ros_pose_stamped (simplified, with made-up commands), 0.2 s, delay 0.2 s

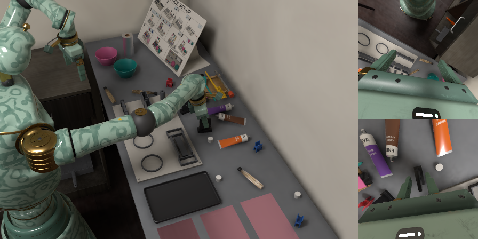R 718 -250 52, 23 -13 -96, -50 -87 0, 36. L 341 76 288, 0 0 -100, 0 100 0, 110. Base. Camera -38 -1074 1160, 43 57 -70, 80 -60 0
right_pose: {position: {x: 0.7176, y: -0.2503, z: 0.0519}, orientation: {x: 0.957, y: -0.257, z: 0.130, w: 0.034}}
right_gripper: {position: 0.0355}
left_pose: {position: {x: 0.3415, y: 0.0763, z: 0.2879}, orientation: {x: -0.001, y: 1.000, z: -0.001, w: 0.001}}
left_gripper: {position: 0.1100}
base: {forward: 0.0000, left: 0.0000, turn_left: 0.000}

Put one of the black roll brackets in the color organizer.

right_pose: {position: {x: 0.7181, y: -0.2504, z: 0.0521}, orientation: {x: 0.957, y: -0.257, z: 0.130, w: 0.034}}
right_gripper: {position: 0.0000}
left_pose: {position: {x: 0.3414, y: 0.0761, z: 0.2878}, orientation: {x: -0.001, y: 1.000, z: -0.001, w: 0.001}}
